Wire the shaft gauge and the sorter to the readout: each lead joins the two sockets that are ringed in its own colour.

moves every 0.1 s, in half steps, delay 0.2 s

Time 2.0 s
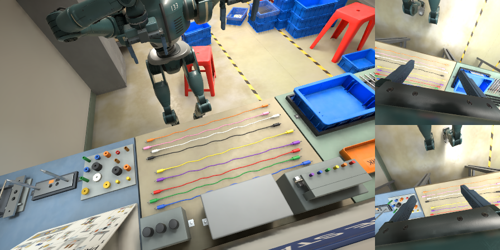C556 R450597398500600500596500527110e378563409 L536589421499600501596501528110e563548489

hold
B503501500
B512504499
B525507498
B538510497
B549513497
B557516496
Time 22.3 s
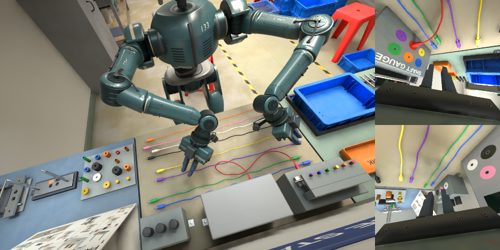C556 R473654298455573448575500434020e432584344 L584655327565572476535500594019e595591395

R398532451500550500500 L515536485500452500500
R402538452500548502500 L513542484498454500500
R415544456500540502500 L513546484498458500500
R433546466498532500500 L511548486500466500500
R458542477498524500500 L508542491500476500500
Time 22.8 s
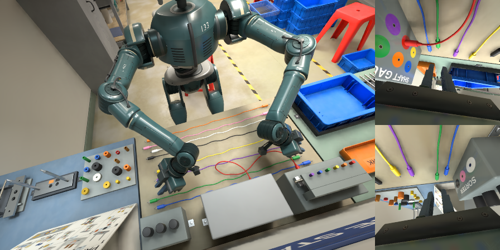C556 R443664285435572475536500407020e426595343 L588666323569572508488500599019e580602382

R478534487500514500500 L505536497498486500500
R493524494500506500500 L502524498498492500500
R498512498 L500512498
hold
L500500500
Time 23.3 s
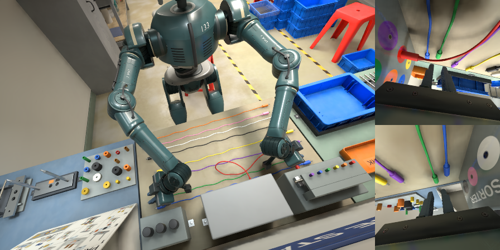C556 R437672282433572483524500403020e429602343 L589674321568571518475500597019e573608379

hold
hold
R500512498500502502500 L502510498500506502500
R500524498 L505522497502510502500
R502534498 L507532497502508502500
R500534500500502500500 L503534496
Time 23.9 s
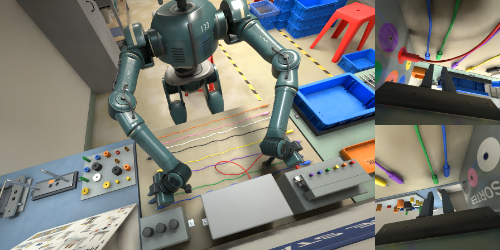C556 R437672281433572483524500403020e430603343 L589674321568572516476501597019e573609379

R500532500 L500530500
R500526500 L500526500
R500518500 L500522500
R500512498 L500520502
L500518502
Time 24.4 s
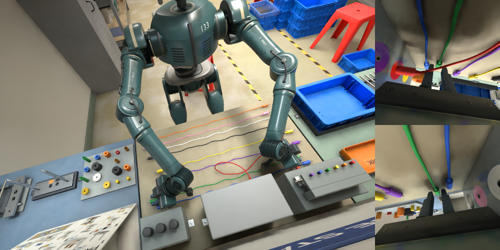C556 R437680281432572484522500403020e433609344 L590681321568572514480500598019e572612379

R502504498
hold
R502504498500500500480 L499516504504502501481
hold
hold
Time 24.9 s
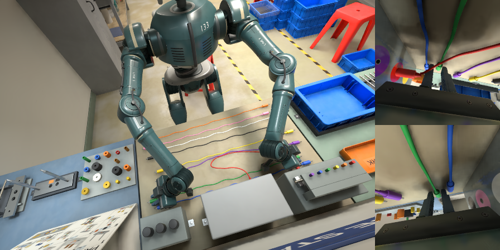C556 R437682281432572484522500403020e434610344 L590682320568573513480502598019e571613379

hold
hold
hold
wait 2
L497514516
L495510524
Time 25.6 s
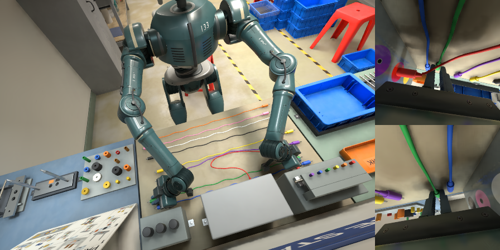C556 R437682281432572484522500403012e434610344 L590682320568573512480502598012e572613379

L494508529
L494504529504498501510
L495504525504498501507
L497504516
L497504505
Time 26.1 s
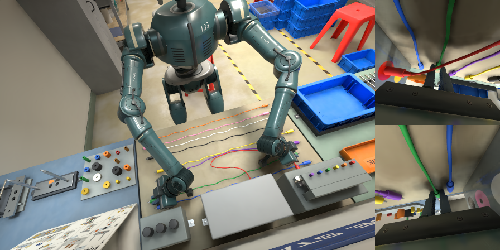C556 R437682281432571484522500403012e434610344 L589682325568572513480500598017e576611381

L500506502
L500508500500500500500
L500508500
hold
hold
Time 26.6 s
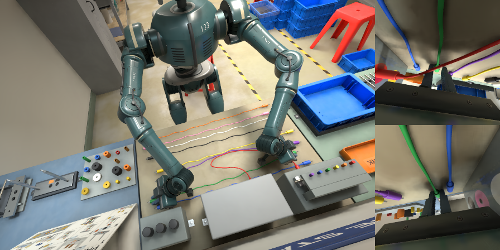C556 R437682281432572484522500403012e434610344 L589683327568572514480500598019e577612381

L500502500500500500481
hold
L500504500
L500504498
hold
